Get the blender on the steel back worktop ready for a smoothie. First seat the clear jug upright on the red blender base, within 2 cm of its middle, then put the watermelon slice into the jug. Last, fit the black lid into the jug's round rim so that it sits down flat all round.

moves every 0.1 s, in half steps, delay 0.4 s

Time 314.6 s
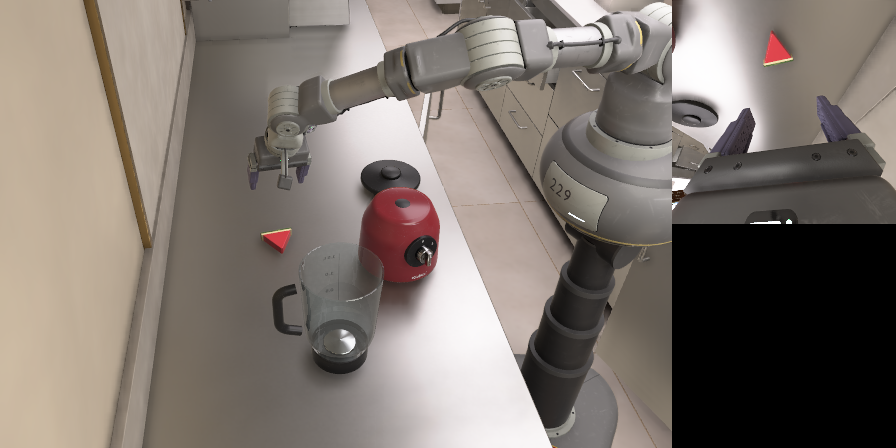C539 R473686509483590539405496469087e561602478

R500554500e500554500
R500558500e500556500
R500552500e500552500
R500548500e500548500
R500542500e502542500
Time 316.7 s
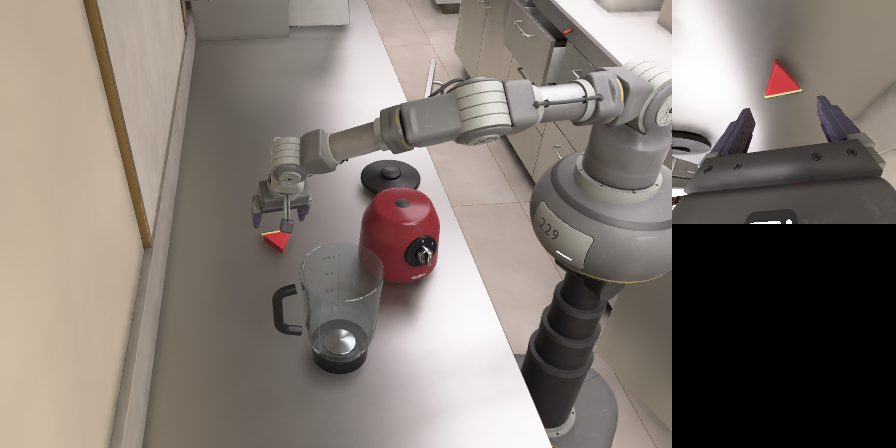C539 R473712510483590539405496469087e561628479

R493540517
R496530511
R497516508
R500506502
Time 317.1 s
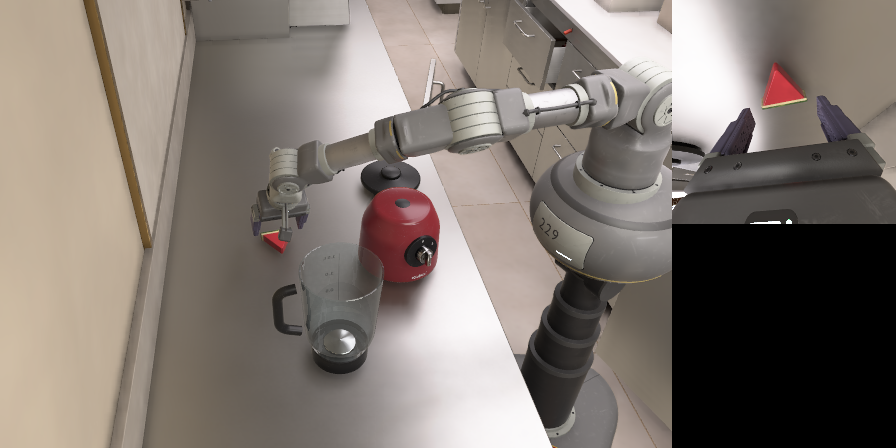C539 R471721514483590539405496469087e559636483

hold
R500498500500500500497
hold
hold
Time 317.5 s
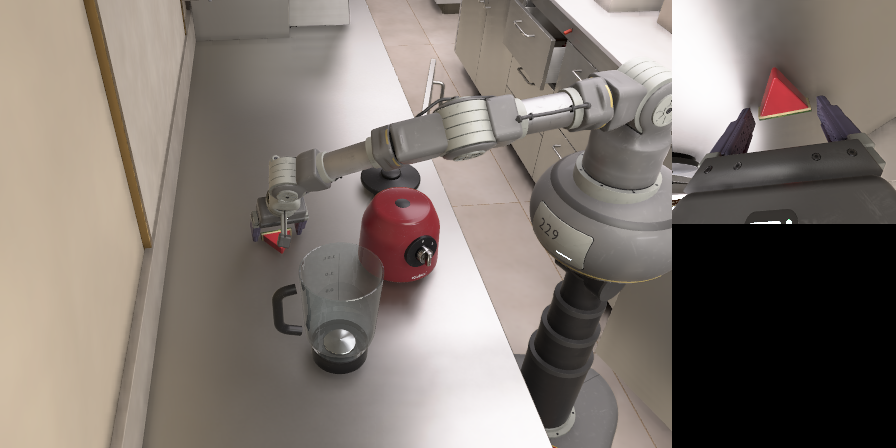C539 R471726516483590539405496469087e558640486

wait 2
R502500500500500500497
hold
R500498500500500500497
R500498500
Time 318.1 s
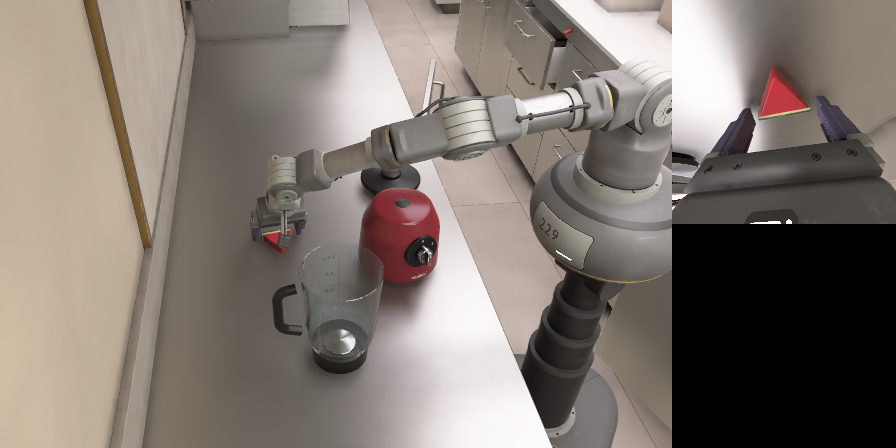C539 R470725516483590539405496469084e558640486

R500498500500500500497
hold
R500500500500500502497
hold
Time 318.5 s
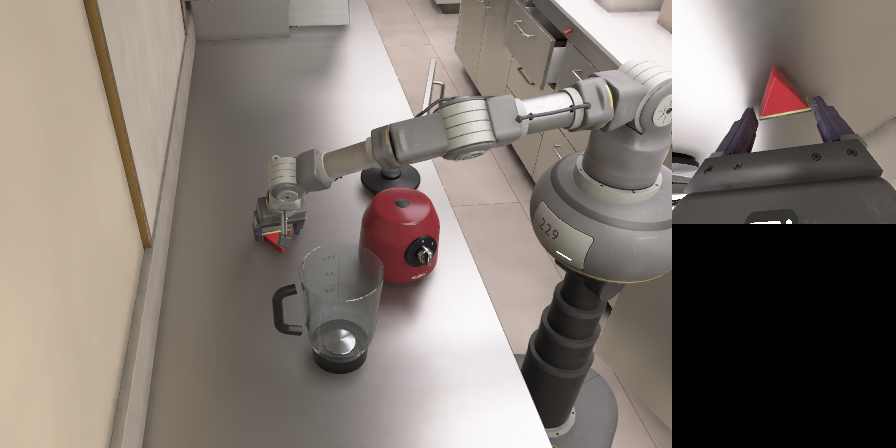C539 R470725516483590539405496469078e558640486

R502500500500500500497
hold
R500498500500500500497
hold
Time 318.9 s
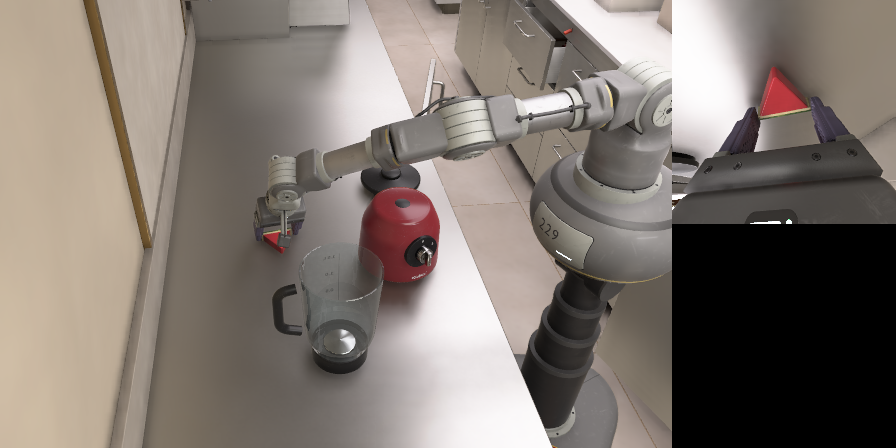C539 R470725516483590539405495469072e558640486

hold
R502498500500500500497
hold
hold
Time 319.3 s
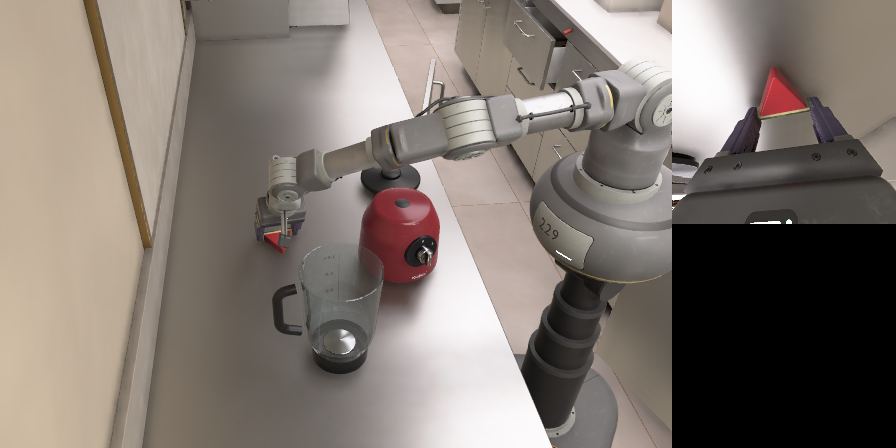C539 R470725516483590539405495469068e558640486

hold
R500486500
R502472502
R512456514500504500500
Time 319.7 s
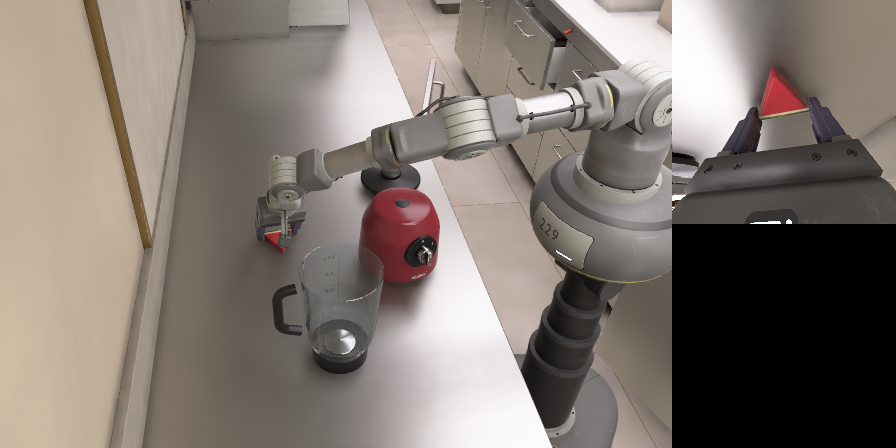C539 R471725516483590539405495469067e558639485

R523452530500510500500
R541462558500518500500
R558480579500524500500
R568494593500528500500
R571498593500528498500
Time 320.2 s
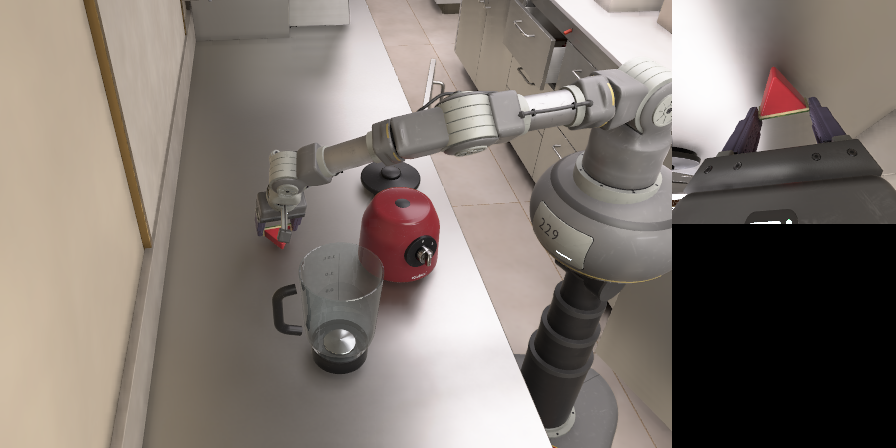C539 R472720517483590539404495471067e559633484

R571498593500528498500
R568504591500528498500
R555520572500522500500
R540538551500516500500
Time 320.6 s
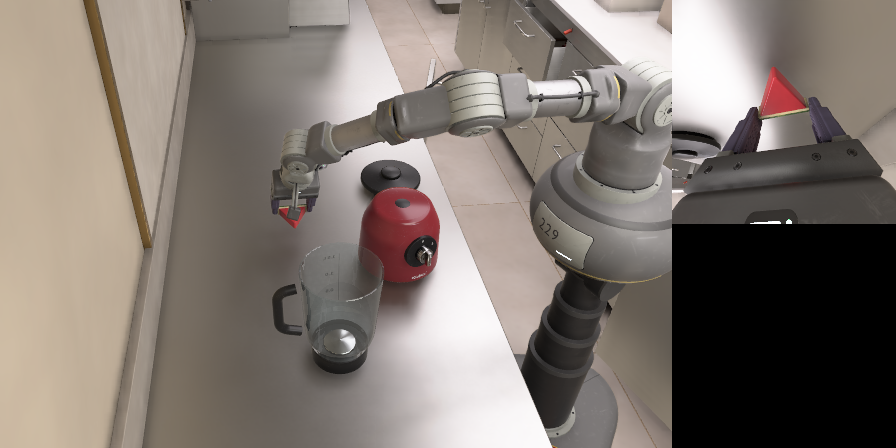C539 R482717531489590541401495485067e560623484

R520544526
R508538512500504498521
R502522500
hold
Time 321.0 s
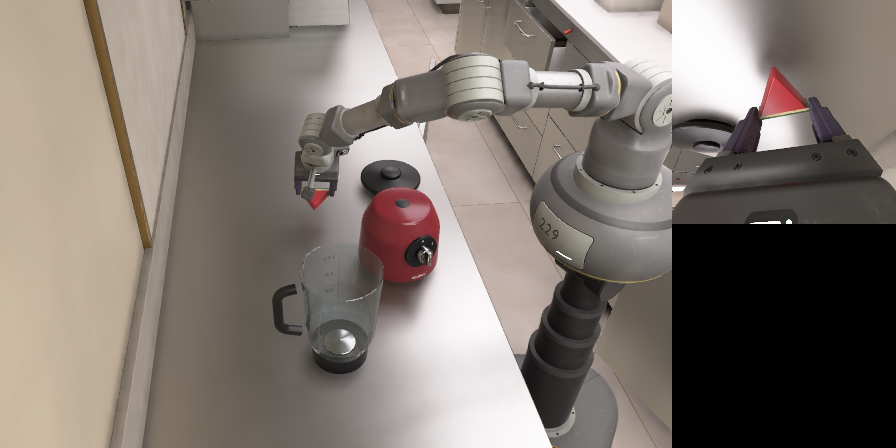C539 R494719546496591542400495501067e559621488

hold
R500498500
hold
hold
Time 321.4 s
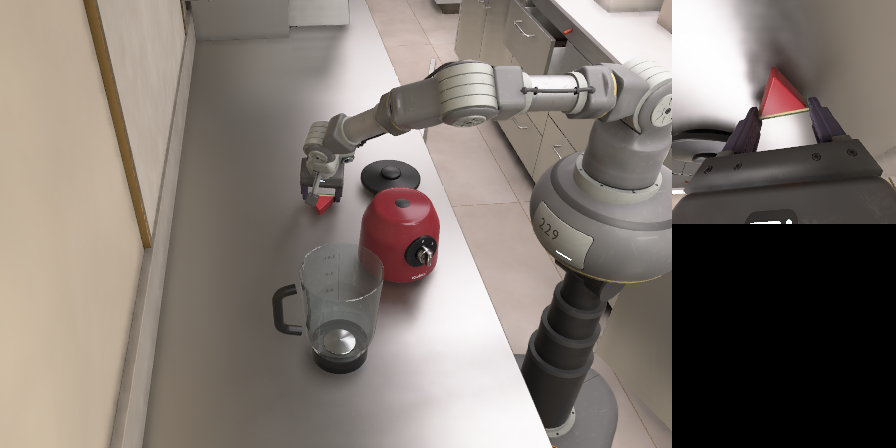C539 R495725549498591542400496504067e558625489

hold
R500486500
R500470500
R501440496500496500500
